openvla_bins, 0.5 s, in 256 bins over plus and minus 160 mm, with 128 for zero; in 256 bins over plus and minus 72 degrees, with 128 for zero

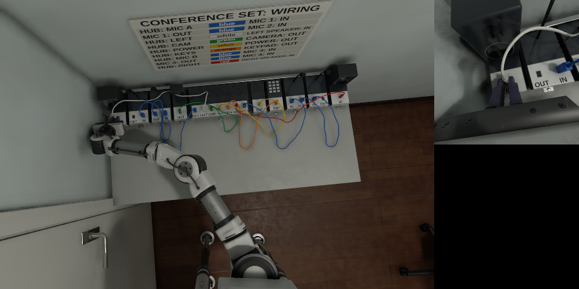R -435 -107 1287, -5 -47 88, 100 -10 1, 11. Base. Camera 1319, 0 -13 -99

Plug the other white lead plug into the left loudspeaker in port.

128 129 138 128 128 128 0 128 128 128
